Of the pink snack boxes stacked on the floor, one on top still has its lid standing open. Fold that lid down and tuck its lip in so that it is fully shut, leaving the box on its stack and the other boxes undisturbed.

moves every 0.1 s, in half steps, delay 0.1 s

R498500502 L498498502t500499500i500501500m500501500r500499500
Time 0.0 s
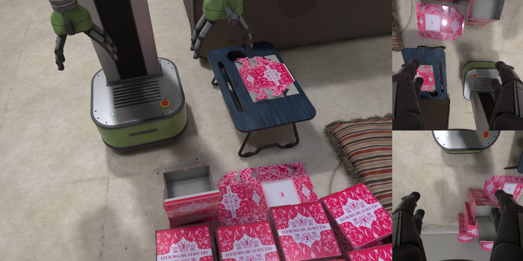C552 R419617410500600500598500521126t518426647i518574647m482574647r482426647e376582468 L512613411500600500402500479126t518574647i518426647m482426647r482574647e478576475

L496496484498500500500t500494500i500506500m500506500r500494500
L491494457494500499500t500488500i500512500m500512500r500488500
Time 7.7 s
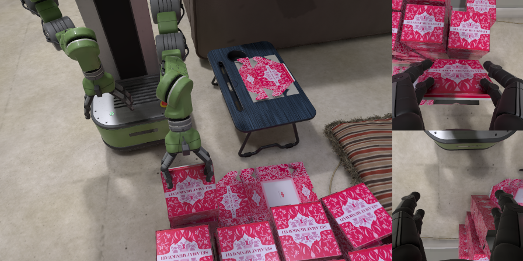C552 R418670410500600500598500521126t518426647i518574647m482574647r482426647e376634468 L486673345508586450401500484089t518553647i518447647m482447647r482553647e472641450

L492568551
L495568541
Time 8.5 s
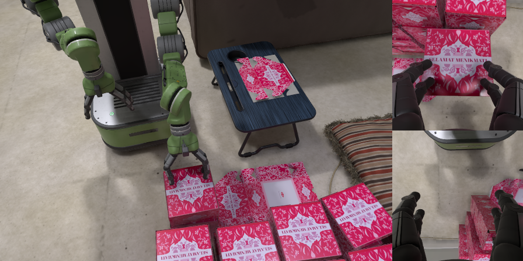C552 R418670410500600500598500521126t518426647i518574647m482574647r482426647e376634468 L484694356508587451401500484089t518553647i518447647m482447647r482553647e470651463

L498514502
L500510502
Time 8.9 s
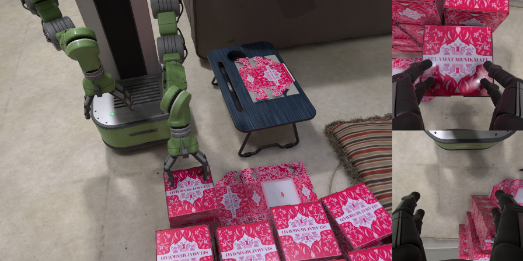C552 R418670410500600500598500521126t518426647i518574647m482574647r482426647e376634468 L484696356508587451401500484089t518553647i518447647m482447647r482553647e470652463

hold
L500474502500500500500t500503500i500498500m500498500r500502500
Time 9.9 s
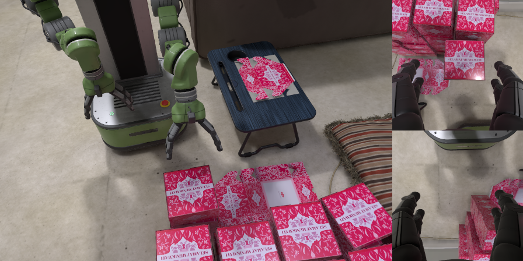C552 R418670410500600500598500521126t518426647i518574647m482574647r482426647e376634468 L492664365508586450401500484126t518574647i518426646m482426646r482574646e473644464

L507486509
hold
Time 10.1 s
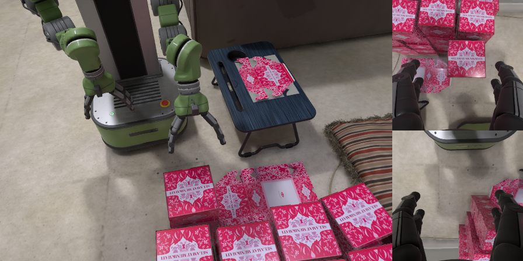C552 R418670410500600500598500521126t518426647i518574647m482574647r482426647e376634468 L492662366508586450401500484126t518574647i518426646m482426646r482574646e473643464

L500498500
hold
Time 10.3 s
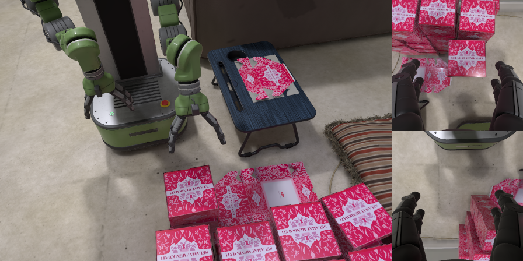C552 R418670410500600500598500521126t518426647i518574647m482574647r482426647e376634468 L493662366508587451401500484126t518574647i518426646m482426646r482574646e473643464

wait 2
L500498498
hold
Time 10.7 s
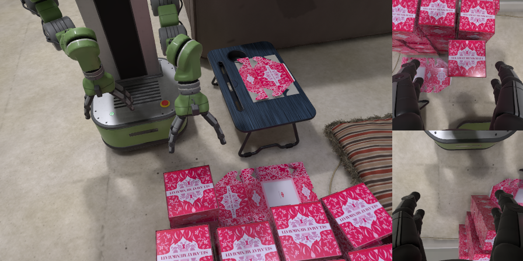C552 R418670410500600500598500521126t518426647i518574647m482574647r482426647e376634468 L493662366508587451401500484126t518574647i518426646m482426646r482574646e473643464

hold
hold
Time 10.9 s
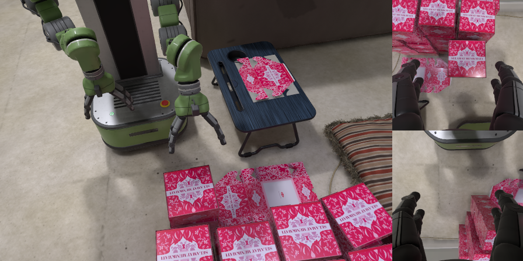C552 R418670410500600500598500521126t518426647i518574647m482574647r482426647e376634468 L493662365508587451401500484126t518574647i518426646m482426646r482574646e474643463

hold
hold
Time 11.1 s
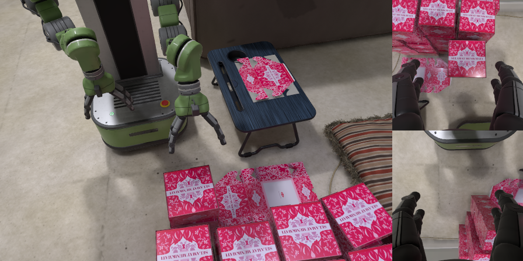C552 R418670410500600500598500521126t518426647i518574647m482574647r482426647e376634468 L493662365508587451401500484126t518574647i518426646m482426646r482574646e474643463

hold
hold
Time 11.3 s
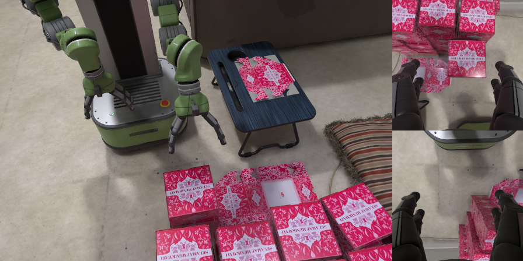C552 R418670410500600500598500521126t518426647i518574647m482574647r482426647e376634468 L493662365508587451401500484126t518574647i518426646m482426646r482574646e474643463

hold
hold
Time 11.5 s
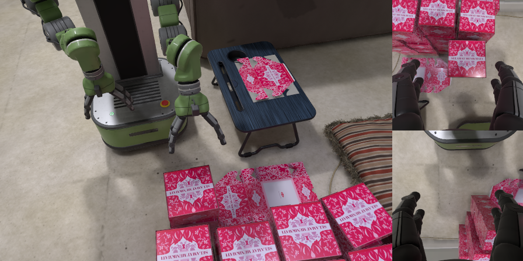C552 R418670410500600500598500521126t518426647i518574647m482574647r482426647e376634468 L493662365508587451401500484126t518574647i518426646m482426646r482574646e474643463

done
